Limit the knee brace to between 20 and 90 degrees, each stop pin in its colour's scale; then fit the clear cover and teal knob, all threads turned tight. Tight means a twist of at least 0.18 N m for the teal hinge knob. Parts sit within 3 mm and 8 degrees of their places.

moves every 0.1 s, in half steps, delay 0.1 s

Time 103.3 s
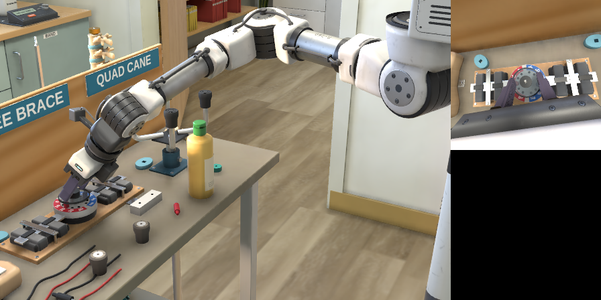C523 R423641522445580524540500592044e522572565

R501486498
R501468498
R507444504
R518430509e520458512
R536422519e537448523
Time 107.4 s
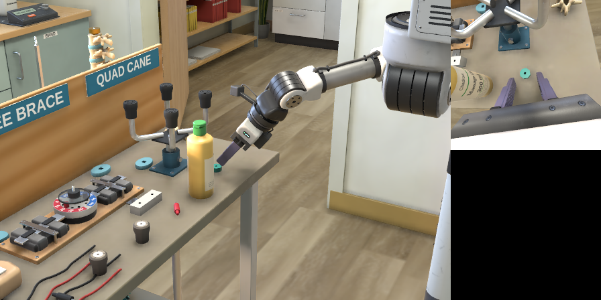C523 R500647575441578522534500594044e621584580

R476526504
R477526506500502500500
R482522505
R486516504
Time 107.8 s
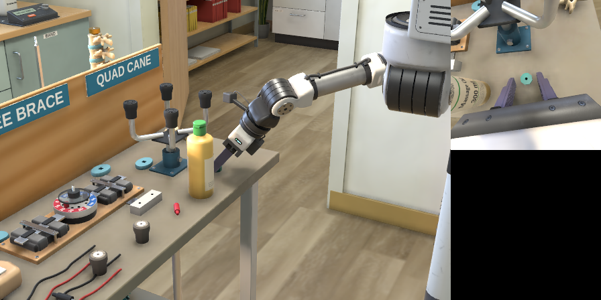C523 R495652576442578522536500593044e617588581

R493510502
hold
hold
R500500500500502500460
R500500500500502500460
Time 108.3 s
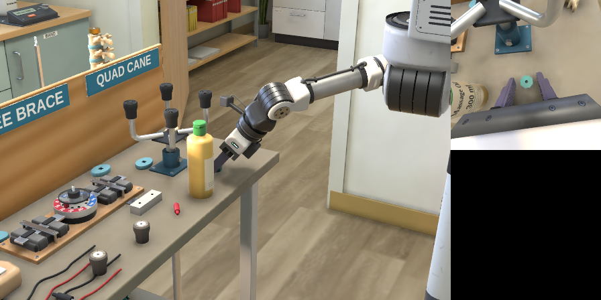C523 R494653577441578522536500593044e615590582

R500498500500500500460
hold
R500500500500500500472
hold
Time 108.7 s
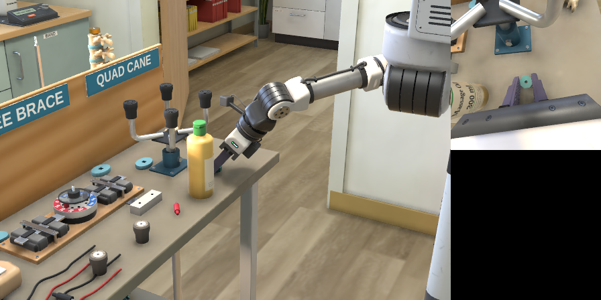C523 R494653577442578522536500593024e615590582

hold
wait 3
R500484500
R502464501
R507436498499498502500
